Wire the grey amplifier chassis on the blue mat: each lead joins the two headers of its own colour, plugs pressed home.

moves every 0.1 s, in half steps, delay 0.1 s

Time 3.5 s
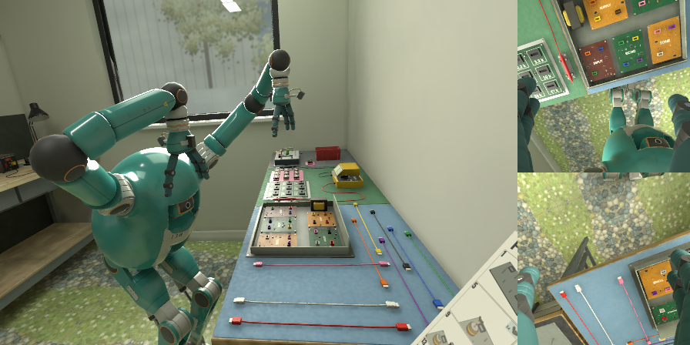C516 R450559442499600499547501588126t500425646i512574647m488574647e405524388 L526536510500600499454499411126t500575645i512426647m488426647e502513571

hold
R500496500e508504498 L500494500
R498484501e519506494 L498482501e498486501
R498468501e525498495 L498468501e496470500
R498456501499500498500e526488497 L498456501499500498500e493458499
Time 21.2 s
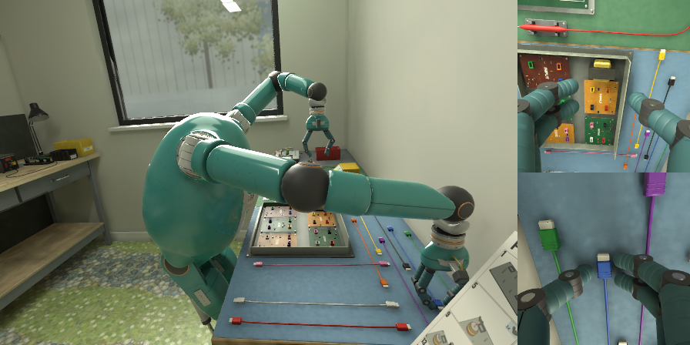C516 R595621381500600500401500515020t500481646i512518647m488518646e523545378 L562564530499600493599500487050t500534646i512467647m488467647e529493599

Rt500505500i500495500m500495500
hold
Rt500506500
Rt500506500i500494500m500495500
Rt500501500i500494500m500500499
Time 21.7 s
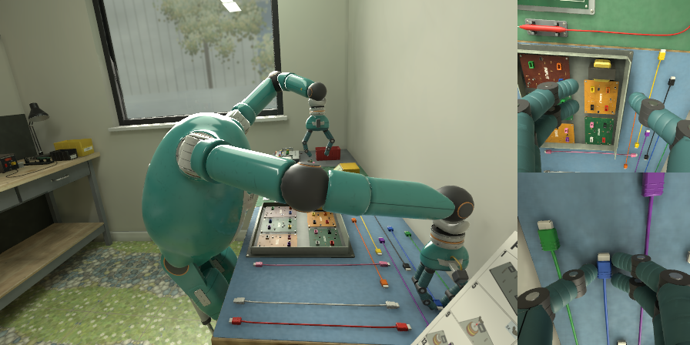C516 R595621381499600500401499515013t500485646i512516647m488514647e523545378 L561564530499600493599500487050t500534646i512467647m488467647e529493599

Rt500502499i500498499m500499500
Rt500506497i500494497m500496498
Rt500511495i500492496m500492497
Rt500513494i500489496m500489496
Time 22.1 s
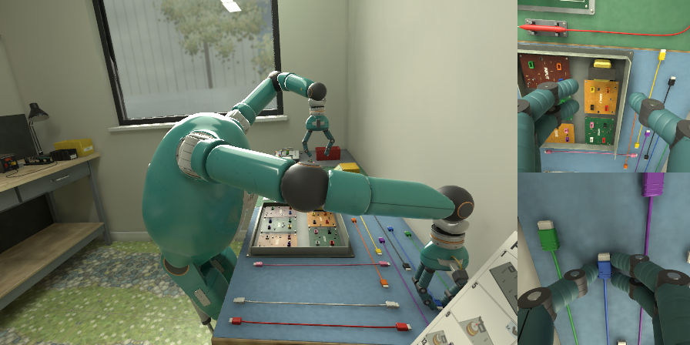C516 R595621381499600500401499515011t500486646i512515647m488515647e523545378 L562564530499600493599500487050t500534646i512467647m488467647e529493599

R500502500i500490497
Rt500512495
Ri500491497m500491497
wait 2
R501492502 L499502494t500497499i500502499m500502499
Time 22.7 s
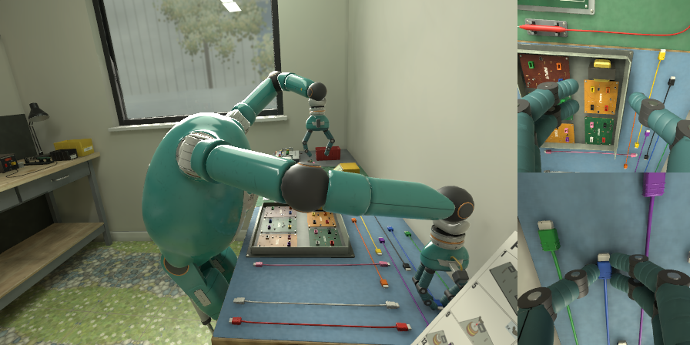C516 R595621381500600500401500515009t500487645i512514647m488514646e523545378 L562564530499600493599500487050t500534646i512467647m488467647e529493599

R500480504502500499500 L497506486498498501500t500488497i500509498m500509498
R503462517505500497500 L496508481498496504500t500497499i500503499m500503499
R505446534508500498500 L495508480498494504500t500488497i500510498m500510498
R510428559513500499500 L496508477497494502500t500503502i500499501m500499501
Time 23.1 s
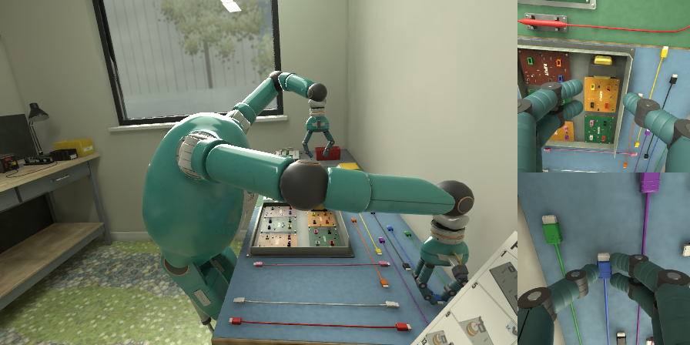C516 R595617383500600502401500515009t500487645i512514647m488514646e522543377 L561565527498600492599501488037t500527644i512472646m488472646e530493598

R512416578520500498500 L495510475495494503500i500498501m500498501
R516406592523500496500 L494510473496492505500t500506502
R515400600526500497500 L493510472494492506500
R515398604526500497500 L494512469494490506500
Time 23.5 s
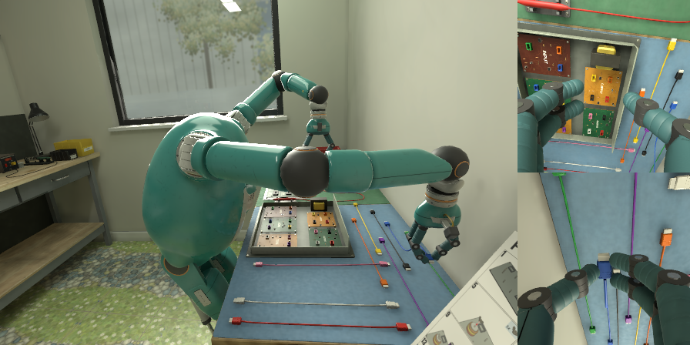C516 R598599399503599515401501515009t500487645i512514647m488514646e523537378 L560567521496599489600503493040t500529645i512472646m488472646e533493594

R515398604526498497500 L493514467492488507500
R516398601526498497500 L494514465492488507500
R516398601526500497500 L493514463491488505500
R516398601528500496500 L492514461490486506500
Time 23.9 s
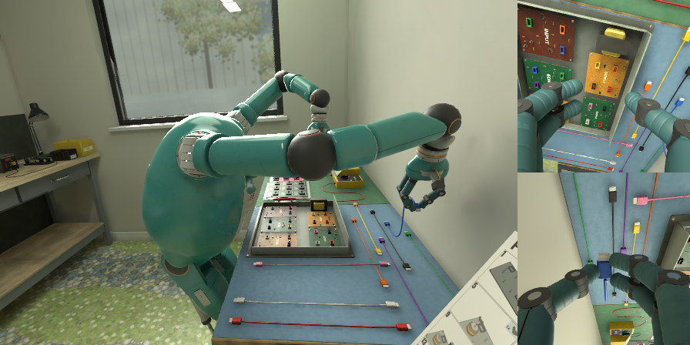C516 R602576422505594533401500515009t500487645i512514647m488514646e528530383 L558570514492598483600508501042t500530645i512471646m488471646e536494591

R515400600526500497500 L492514461490486506500e512502481
R510400591522500499500 L492514461490488506500e510496481
R504400576518500499500 L491512464491488505500e511500482
R492398555511500499500 L493512467493490504500
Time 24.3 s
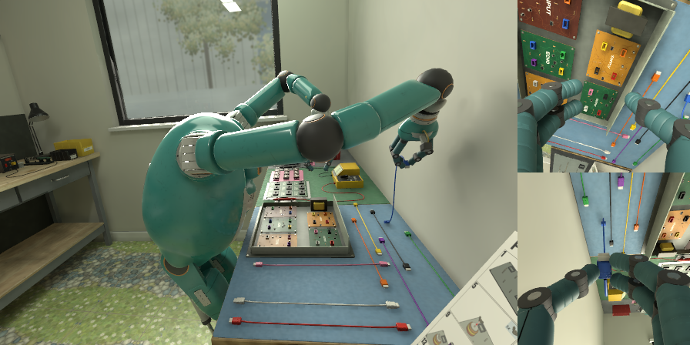C516 R606554444507586550401500515009t500487645i512514647m488514646e533524392 L556573505490596475599513510042t500530645i512471646m488471646e539494587

R476400539 L494514469493492504500
R460398523495500498500 L495510471493492504500
R446400514488500500500 L494510473495492503500
R433408512485500502500 L493510476497496502500
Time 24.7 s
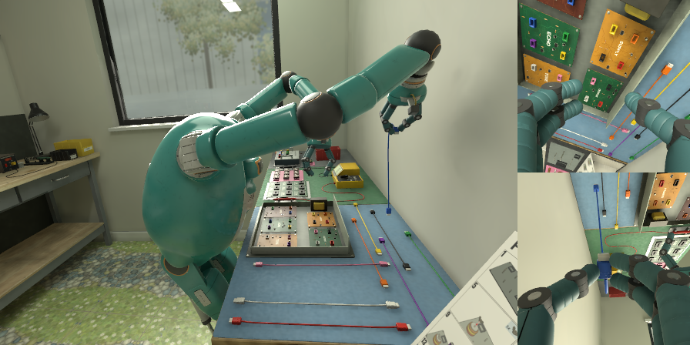C516 R601531454508585553401500515009t500487645i512514647m488514646e533513398 L555576498489595470597517516042t500530645i512471646m488471646e542495583

R421420515483500503500e475438500 L494508478498498501500
R413438517480500505500 L495506480498498501500
R406452517480502505500 L496506481
R407468518480502505500 L497506483
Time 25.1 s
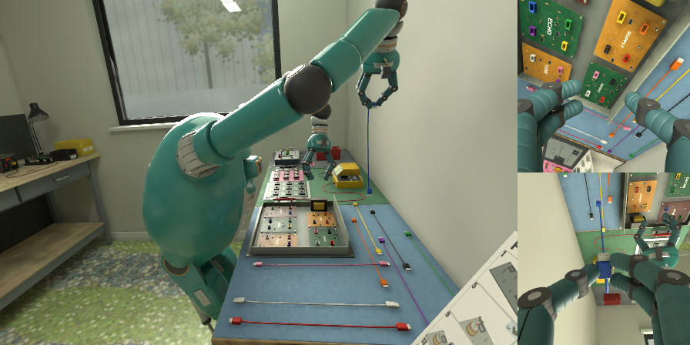C516 R585514457507591541401501516009t500487645i512514647m488514646e528500398 L554578493488594468596519519042t500530645i512471646m488471646e544495579

R409478517479500503500m500490496 L497504486
R416488518480500505500e478466501
R422492517481500504500e469460499
R432498513484500504500e473464501 L500500500
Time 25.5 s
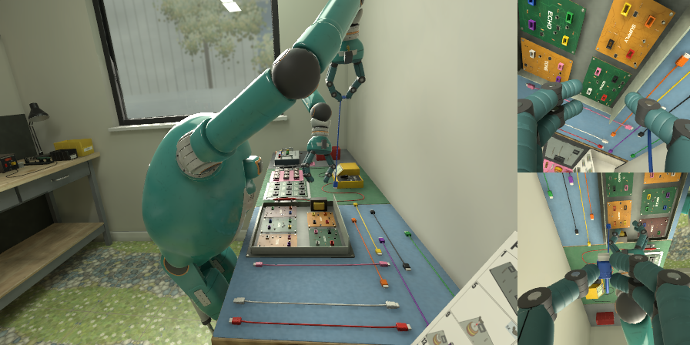C516 R565508461505596527401501517009t500487645i512514647m488513646e522493397 L553579490488594468596519519042t500530645i512471646m488471646e545495577

R442498512488500502500e483476503
R457502509490500503500e491486505
R465500508492500502500e487482505
R476500507495500503500e486482503
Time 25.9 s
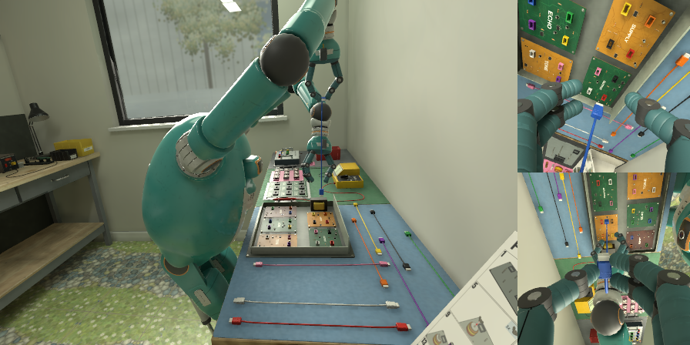C516 R552508463504599517401501517009t500487645i512514647m488513646e518487397 L553578490488594467596519519042t500530645i512471646m488471646e545495576

R484496504e488484502
R494500501498500501500
hold
R500500500
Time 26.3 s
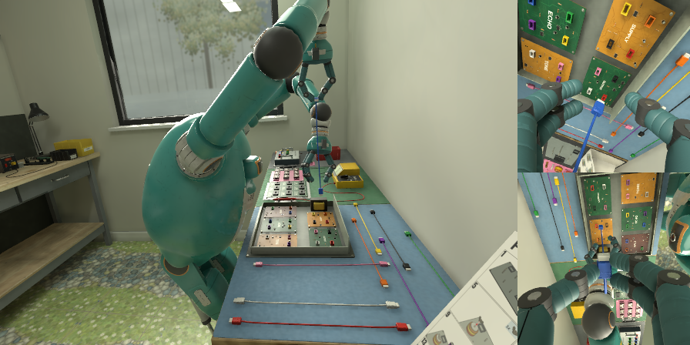C516 R548508464502599514402500517009t500487645i512514647m488513646e515484398 L553579490488594468596519519042t500530645i512471646m488471646e545496576

hold
hold
hold
hold
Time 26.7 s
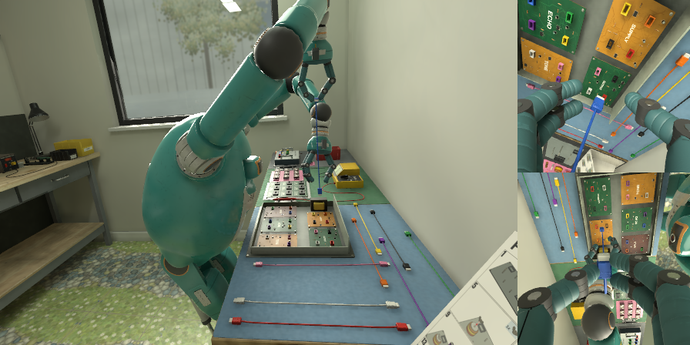C516 R548508464502599514402500517009t500487645i512514647m488513646e515484398 L553578490488594468596519519042t500530645i512471646m488471646e545495577

hold
hold
hold
hold
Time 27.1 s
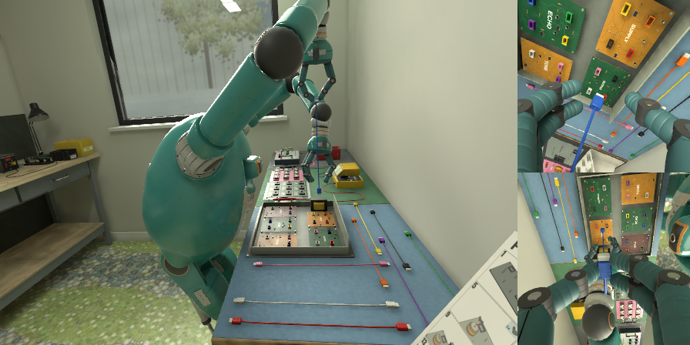C516 R548508464502599514402500517009t500487645i512514647m488513646e515484398 L553579490488594468596519519042t500530645i512471646m488471646e545495577

hold
hold
hold
hold
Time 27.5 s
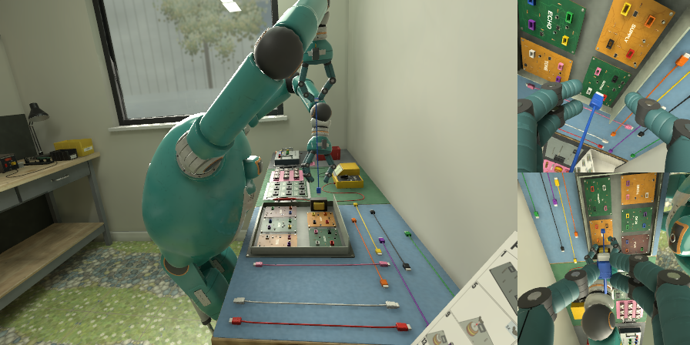C516 R548508464502599514402500517009t500487645i512514647m488513646e515484398 L553579490488594468596519519042t500530645i512471646m488471646e545495577

hold
hold
hold
L499500498t500499500i500501500m500501500
L491500489495498498500t500495500i500505500m500505500
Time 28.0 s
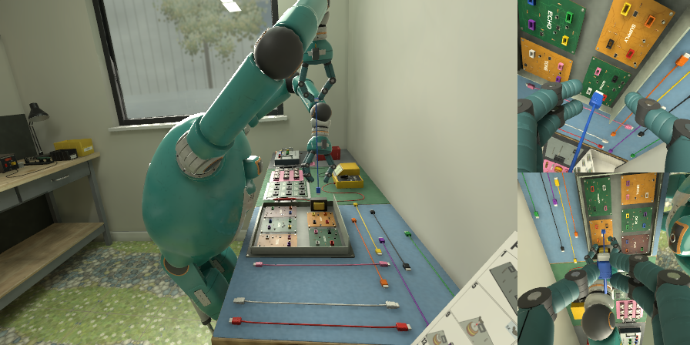C516 R548508464502599514402500517009t500487645i512514647m488513646e515484398 L553579490488594468596519519042t500530645i512471646m488471646e545496577

L486498476492496498500i500509500m500509500
Rt500511496 L493500467490496499500t500495500i500505500m500505500
L502506462493498499500t500495500i500505500m500505500
L505514472496500500500t500495500i500503500m500503500
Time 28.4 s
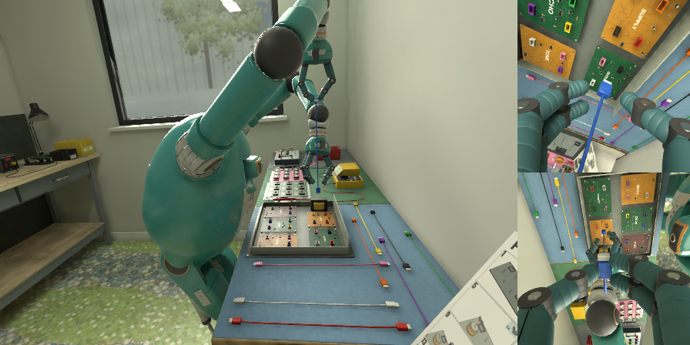C516 R548508464503599514402500517009t500487645i512514647m488513646e515484398 L551579484490592462596519520030t500525645i512478646m488478646e546495575

L504520486t500498500i500502500m500502500
L501520497t500495498i500505499m500505499
L499516498t500498500i500501500m500501500
Lt500494498i500504499m500504499
